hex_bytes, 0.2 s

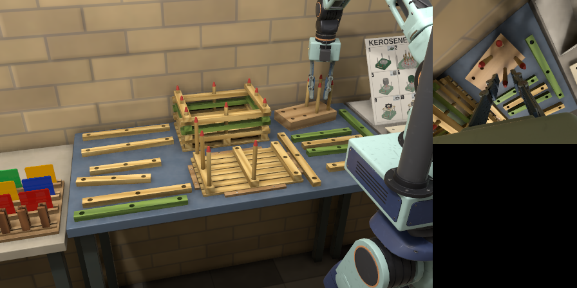R 345 612 1375, 0 100 0, 99 0 -12, 34. Base. Camera 726, 0 51 86, 100 1 0

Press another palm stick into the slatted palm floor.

7FB800803800800800FFF800800800
